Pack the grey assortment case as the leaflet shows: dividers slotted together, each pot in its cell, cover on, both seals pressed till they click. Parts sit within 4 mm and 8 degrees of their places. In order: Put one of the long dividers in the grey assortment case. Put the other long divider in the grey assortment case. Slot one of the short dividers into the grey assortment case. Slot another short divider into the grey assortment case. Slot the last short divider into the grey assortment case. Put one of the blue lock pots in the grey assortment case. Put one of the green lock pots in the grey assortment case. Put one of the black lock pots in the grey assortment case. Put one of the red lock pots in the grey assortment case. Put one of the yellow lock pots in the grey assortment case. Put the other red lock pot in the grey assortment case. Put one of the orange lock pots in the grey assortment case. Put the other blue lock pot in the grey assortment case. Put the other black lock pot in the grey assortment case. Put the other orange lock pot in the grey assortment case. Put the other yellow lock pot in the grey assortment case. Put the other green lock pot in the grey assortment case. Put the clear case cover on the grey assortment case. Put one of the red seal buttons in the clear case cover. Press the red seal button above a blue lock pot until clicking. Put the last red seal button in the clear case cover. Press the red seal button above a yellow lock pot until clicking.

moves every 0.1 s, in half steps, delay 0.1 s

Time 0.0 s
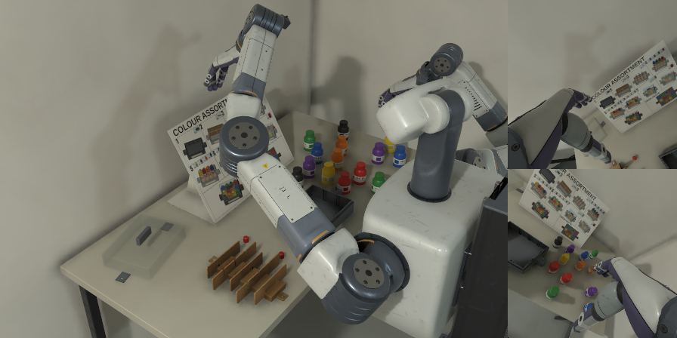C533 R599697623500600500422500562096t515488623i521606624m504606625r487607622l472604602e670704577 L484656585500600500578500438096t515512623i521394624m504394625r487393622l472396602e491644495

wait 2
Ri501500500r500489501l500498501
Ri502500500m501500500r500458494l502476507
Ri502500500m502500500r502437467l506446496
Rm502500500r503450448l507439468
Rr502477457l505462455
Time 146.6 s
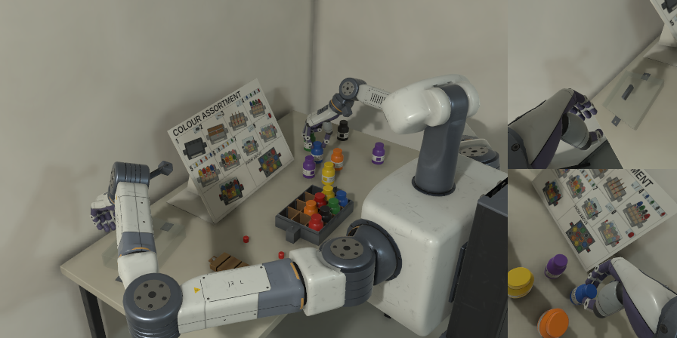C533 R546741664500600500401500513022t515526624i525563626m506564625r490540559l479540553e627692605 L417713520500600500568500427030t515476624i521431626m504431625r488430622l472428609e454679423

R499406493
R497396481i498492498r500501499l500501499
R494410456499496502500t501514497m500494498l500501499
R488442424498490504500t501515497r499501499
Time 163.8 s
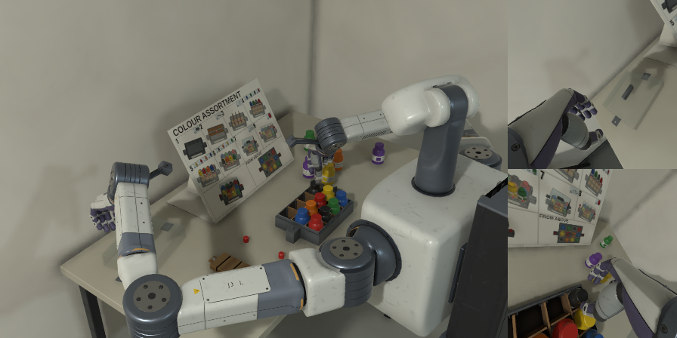C533 R540735609500600500491500600043t515518624i524576626m506575625r490541560l479539555e623684606 L417713520500600500568500427030t515476624i521431626m504431625r488430622l472428609e454679423

R549498592500462500500
R547500595500460500500r500500502l500500502
R547500595500460500500
R549500596500460500500r500499501l500500502
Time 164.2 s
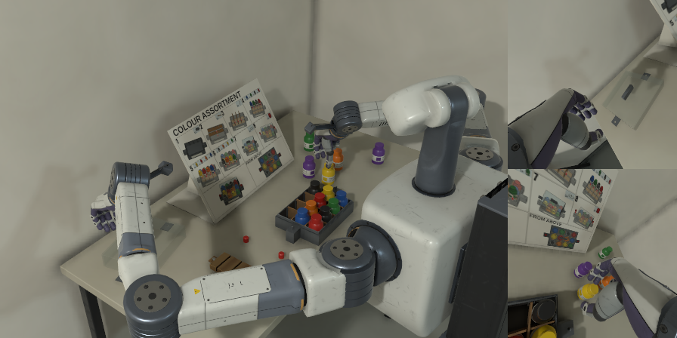C533 R548733625500600500468500595043t515518624i524576626m506576625r490541564l478539557e640681603 L417713520500600500568500427030t515476624i521431626m504431625r488430622l472428609e454680423

R549500596501460503500r500499501
R547502595501460503500l501500501
R542506587502462501500
R536512571500468500500
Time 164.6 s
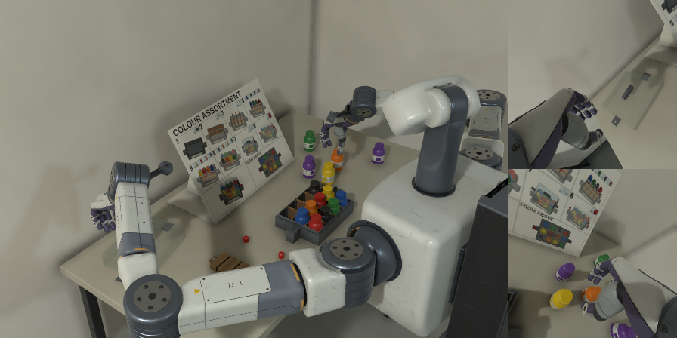C533 R557733644500600500444500583043t515518624i524576626m506576625r490540566l478539559e651682599 L417713520500600500568500427030t515476624i521431626m504431625r488430622l472428609e454679423

R523520544500480500500e505500498
R511526520
R502522505
R500516500
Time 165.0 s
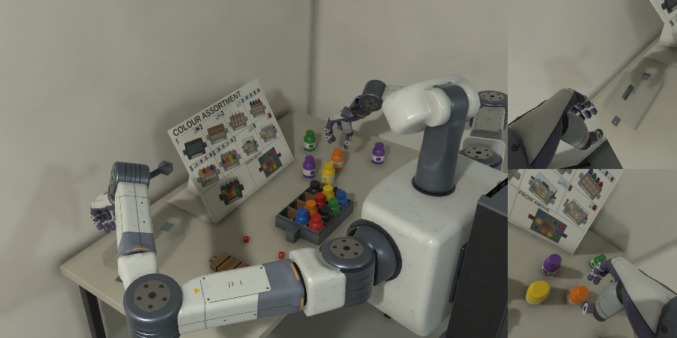C533 R562736654499600500433500574043t515518624i524576626m506576625r490540566l479539559e653682599 L417712520500600500568500427030t515476624i521431626m504431625r488430622l472428609e454679423

hold
hold
hold
R498504499t500505500i500494500m500495500
R498512499
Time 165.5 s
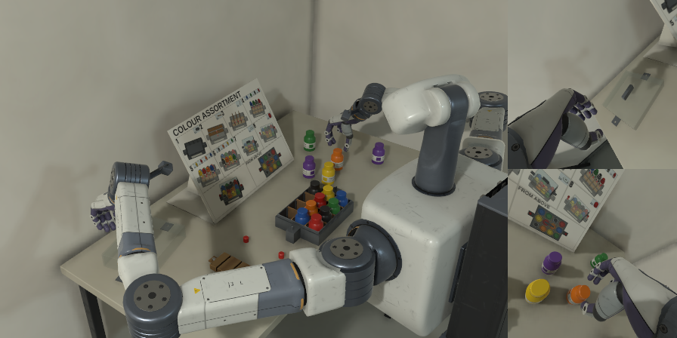C533 R562738654500600500433500574042t515518624i524576626m506575625r490540566l479539559e653682599 L417713520500600500568500427030t515476624i521431626m504431625r488430622l472428609e454679423

R496522500501500498500i500494500m500495500
R497528501t500504500i500494500m500495500
R498526499i500494500m500495500
R500520500t500504500i500493500m500495500
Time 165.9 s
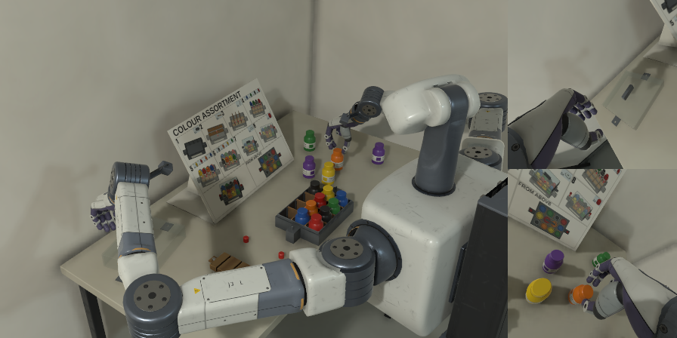C533 R562742654500600500433500574029t515524624i524567626m506568625r490540566l479539559e652684599 L417713520500600500568500427030t515476624i521431626m504431625r488430622l472428609e454679423

R500510500t500504500i500493499m500495500
Rt500499500i500499499m500495500
Rm500495500
Rt501506499i499496499m500499499
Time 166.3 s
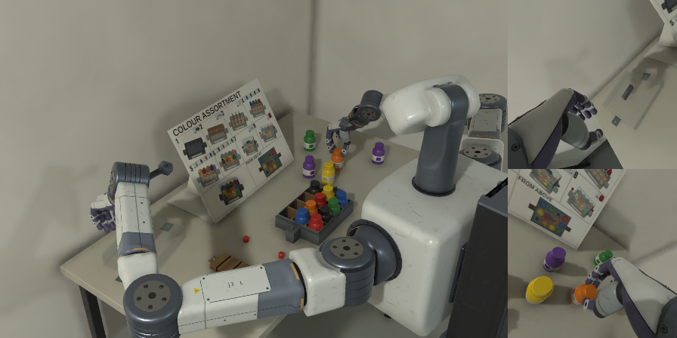C533 R561744654500600500433500574024t515524625i524563626m506564626r490540566l479539559e652684599 L417713520500600500568500427030t515476624i521431626m504431625r488430622l472428609e454679423

Rt501513498i499493499m500498499r500500498l500500498
Rt501511498i499494499m500499499r500500497
Rt501511498m500497499l501500497
Rt501511497i499493498m500496498r500500497
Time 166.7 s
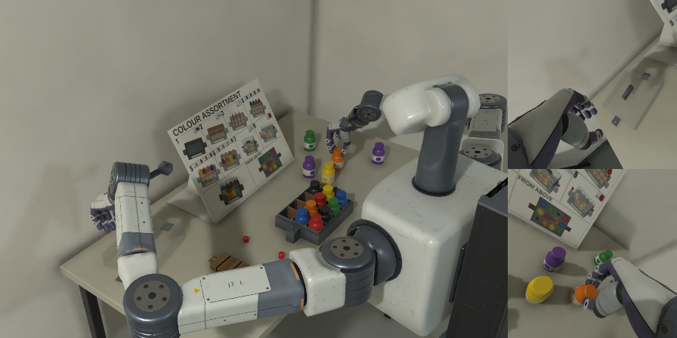C533 R562744654500600500433500574022t515526624i524563626m506563625r490540563l479539557e652684599 L417713520500600500568500427030t515476624i521431626m504431625r488430622l472428609e454679423

Rr500500497l501501498
R500494500t501512497r500500497l500500498
R500482500r500500497l500500498
R500456500t502512497l500500498
R500424500i498492498r500501497l500501498
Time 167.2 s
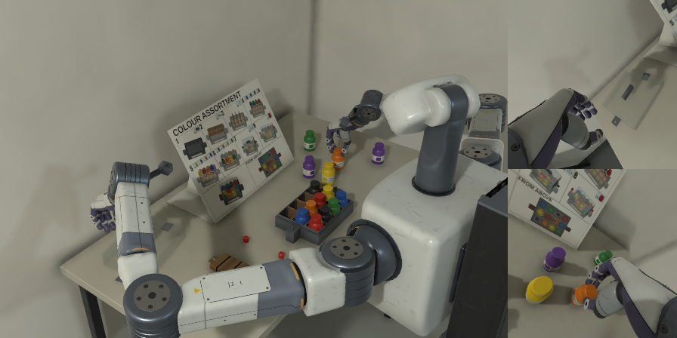C533 R562743654500600500433500574022t514526624i524562626m506563625r490540560l479539554e652684599 L417713520500600500568500427030t515476624i521431626m504431625r488430622l472428609e454679423

R497402492499498502500t502513497l500501498
R489396478501492503500m500495498e507472499
R479416452502478505500t502514497i499491497r499501499l500501499e510478498
R466446425503458508500t502515497l500501499e518488494
